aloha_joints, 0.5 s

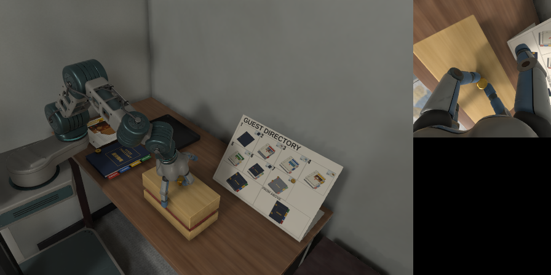R joints -15 96 34 87 -42 55 27, 430 -343 928, 37 11 -92, 30 -95 1, 17, tips 0 -18 156, 98 0 156, 0 17 157, -98 0 156. Torso joints 564. Base. Camera -27 -922 1651, 57 58 -59, 75 -66 7
[-0.254, 1.678, 0.589, 1.515, -0.737, 0.959, 0.470, 0.10, 0.000, -0.018, 0.156, 0.098, 0.000, 0.156, 0.000, 0.017, 0.157, -0.098, 0.000, 0.156, 0.564, 0.000, 0.000, 0.000]

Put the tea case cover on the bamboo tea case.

[-0.341, 1.756, 0.671, 1.468, -0.699, 0.928, 0.434, 0.01, 0.000, 0.001, 0.145, 0.097, 0.000, 0.156, 0.000, -0.012, 0.137, -0.098, 0.000, 0.156, 0.569, 0.000, 0.000, 0.000]
